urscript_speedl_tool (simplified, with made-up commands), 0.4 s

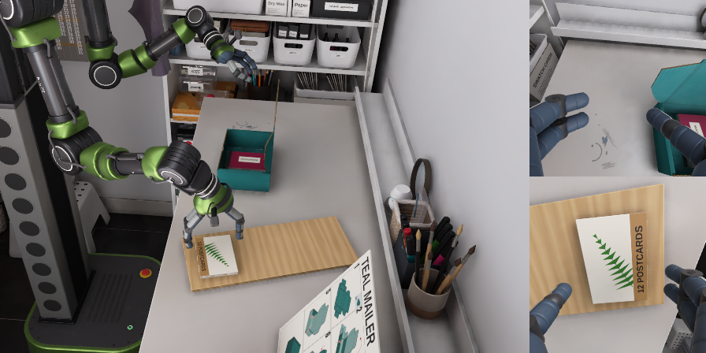R -82 857 913, 0 100 0, -98 0 -20, 104, tips 0 -61 145, 12 60 147, -12 60 147. L -10 719 1527, 78 62 -7, -8 0 -100, 60, tips 0 39 138, 12 -38 139, -12 -38 138. Base. Camera 923, 3 59 81, 100 -5 0

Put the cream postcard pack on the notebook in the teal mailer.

right: speedl(in_tool([0.000, -0.002, 0.095, 0.00, 0.00, 0.00]), a=5)
right: rq_move(45)
right: set_thumb([0.000, 0.000, 0.000])
right: set_index([0.000, 0.000, 0.000])
right: set_middle([0.000, 0.000, 0.000])
left: speedl(in_tool([0.000, 0.000, 0.000, 0.00, 0.00, 0.00]), a=5)
left: rq_move(134)
left: set_thumb([0.000, 0.000, 0.000])
left: set_index([0.000, 0.000, 0.000])
left: set_middle([0.000, 0.000, 0.000])
set_base([0.000, 0.000, 0.000])
